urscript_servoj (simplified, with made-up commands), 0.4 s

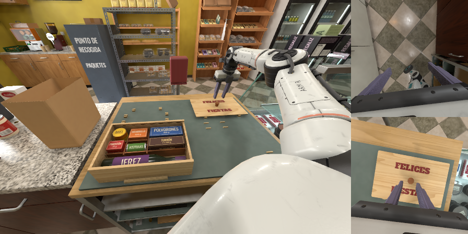R joints -63 119 39 34 -60 77 -1, 477 -711 111, 14 -9 -99, -54 -84 0, 45. L joints 116 118 -99 132 -89 108 -104, 217 466 94, 0 0 -100, 87 -50 0, 128. Torso joints 371. Base. Head -40 38. Camera 136 -56 473, 60 -51 -62, -64 -77 0
right: servoj([-1.0972, 2.0785, 0.6739, 0.5896, -1.0452, 1.3393, -0.0206])
right: rq_move(165)
left: servoj([2.0196, 2.0558, -1.7255, 2.3117, -1.5544, 1.8889, -1.8168])
left: rq_move(0)
set_torso([0.371])
set_base([0.000, 0.000, 0.0000])
set_head([-0.6975, 0.6645])

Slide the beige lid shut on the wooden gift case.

right: servoj([-1.1658, 2.1178, 0.6902, 0.4854, -1.0044, 1.3438, -0.0422])
left: servoj([2.0195, 2.0549, -1.7257, 2.3113, -1.5543, 1.8892, -1.8161])
set_base([0.000, 0.000, 0.0001])
